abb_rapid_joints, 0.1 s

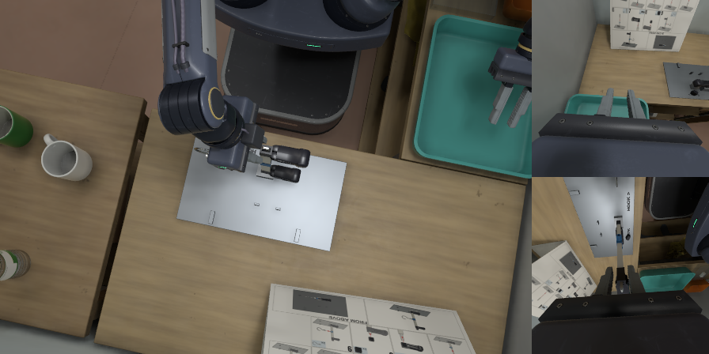R joints -42 36 -32 64 20 84 -76, 512 -4 282, 0 38 -93, -100 0 0, 26. L joints 55 -20 2 121 46 42 93, 353 431 236, 77 0 -64, -1 -100 0, 24. Torso joints 419. Base. Camera 658 45 1104, -12 -3 -99, -21 98 0
T_ROB_R: MoveAbsJ [-41.9,36.2,-31.6,63.9,20.3,83.7,-76.4], vmax, fine, tool0;
T_ROB_R: g_MoveTo 26.0;
T_ROB_L: MoveAbsJ [54.6,-19.6,2.4,120.9,46.4,41.7,92.7], vmax, fine, tool0;
T_ROB_L: g_MoveTo 24.3;
Set_torso [419.2];
Set_base [0.0,0.0,0.0];

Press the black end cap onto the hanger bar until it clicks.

T_ROB_R: MoveAbsJ [-41.4,35.5,-31.5,61.1,19.8,87.0,-75.8], vmax, fine, tool0;
Set_base [0.0,0.1,0.0];
